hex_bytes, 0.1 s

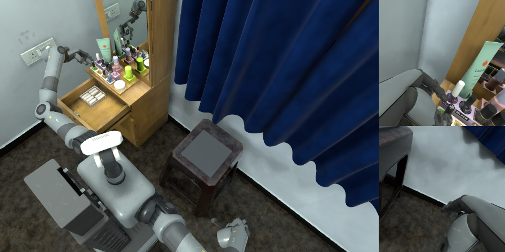R 365 1324 186, -1 100 0, 85 0 53, 96, tips 17 -13 122, 29 106 123, 6 107 125, -18 107 121. L -477 1141 1078, 77 64 -4, 9 -17 -98, 11, tips 17 -27 124, 25 -66 125, 6 -44 74, -13 -41 65. Base. Camera 1365, 10 86 50, 99 -11 0

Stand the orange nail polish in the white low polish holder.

80080080080080080000080080080080080080080080080080080080083882C7AF8107D68B0E1A800800800800800800800800800800800800800800800
